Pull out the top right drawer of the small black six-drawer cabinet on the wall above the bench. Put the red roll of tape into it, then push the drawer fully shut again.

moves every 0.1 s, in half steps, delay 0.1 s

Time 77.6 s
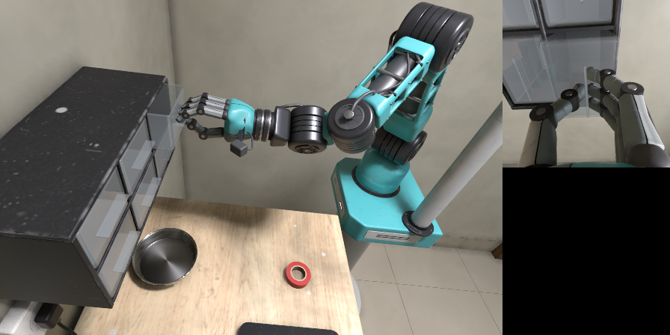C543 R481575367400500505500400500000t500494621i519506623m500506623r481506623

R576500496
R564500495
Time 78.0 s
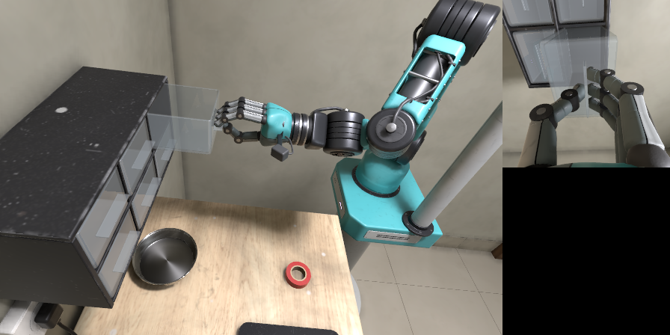C543 R496575366400500505500400500000t500494621i519506623m500506623r481506623

R512500499
hold
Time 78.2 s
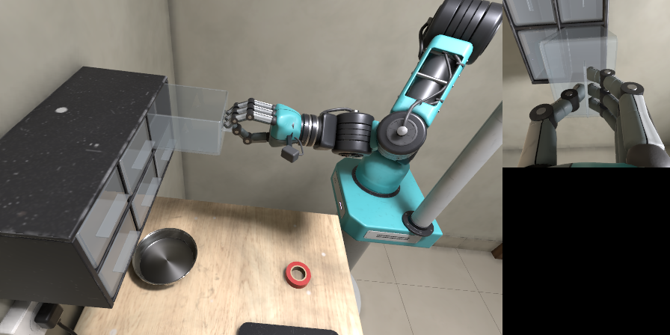C543 R498575366400500505500400500000t500494621i519506623m500506623r481506623

hold
Rt500522486r500487494
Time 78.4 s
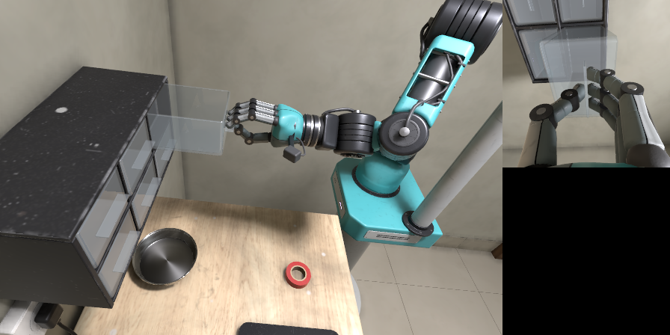C543 R498575366400500506500400500000t500494621i519506623m500506623r481506623

R502500499t500511494i500493497m500493497r500494497
Rt500499500i500500501m500500501r500500501
Ri500501500m500501500r500501500
hold
